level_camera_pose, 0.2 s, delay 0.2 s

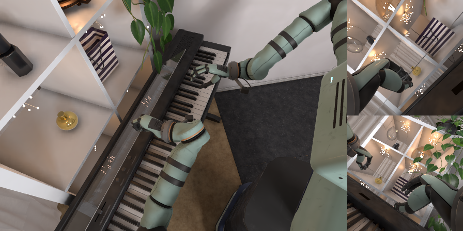R 55 595 489, -74 66 -14, -67 -70 22, 33, tips 13 17 104, 18 63 106, 3 62 106. L -146 602 313, -60 79 15, 73 61 -31, 0, tips 14 -32 104, 18 -42 105, 6 -43 104. Camera 1450, -5 86 51, 100 5 0
R514649372426566486433430522033t500500500i500500500m500500500 L464651328440579515573561469000t500500500i500500500m500500500

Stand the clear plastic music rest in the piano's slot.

R529649373427566486432430522033 L453645333453588510581547465000t505471485i498515492m498511494
